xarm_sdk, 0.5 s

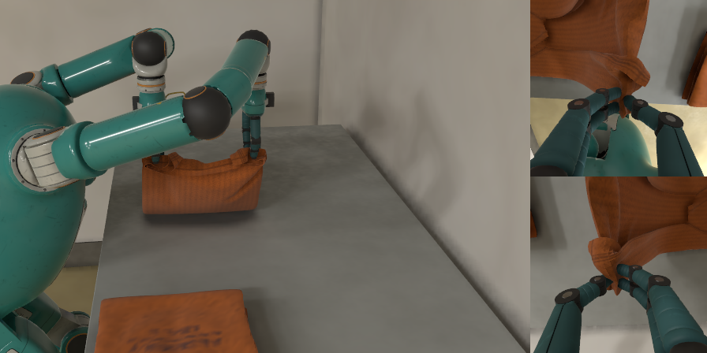R 510 -194 239, 0 0 -100, 26 97 0, 1, tips 0 -14 145, 12 4 146, -12 5 146. L 299 -142 240, 0 0 -100, -25 -97 0, 2, tips 0 15 145, 12 -4 147, -12 -4 146. Base. Camera -42 -1523 763, 37 85 -38, 92 -40 1
right.set_servo_cartesian([510.2, -194.4, 239.3, 179.8, -0.2, 165.1])
right.set_gripper_position(8)
right.move_thumb(0.0, -14.0, 144.9)
right.move_index(11.5, 3.9, 146.3)
right.move_middle(-11.5, 4.8, 146.5)
left.set_servo_cartesian([298.5, -141.6, 240.3, 179.7, -0.1, -14.6])
left.set_gripper_position(11)
left.move_thumb(0.0, 14.8, 144.7)
left.move_index(11.5, -3.7, 146.9)
left.move_middle(-11.5, -4.1, 146.2)
base.move(0.0, 0.0, 0.0)

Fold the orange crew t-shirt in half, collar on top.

right.set_servo_cartesian([510.8, -192.6, 239.4, 179.9, -0.2, 165.1])
right.set_gripper_position(0)
right.move_thumb(0.0, 16.2, 127.3)
right.move_index(11.5, -19.5, 132.8)
right.move_middle(-11.5, -19.1, 132.8)
left.set_servo_cartesian([299.0, -140.0, 240.6, 179.6, -0.1, -14.6])
left.set_gripper_position(0)
left.move_thumb(0.0, -14.2, 128.3)
left.move_index(11.5, 21.7, 132.0)
left.move_middle(-11.5, 18.9, 132.9)
base.move(13.0, 48.3, 0.0)
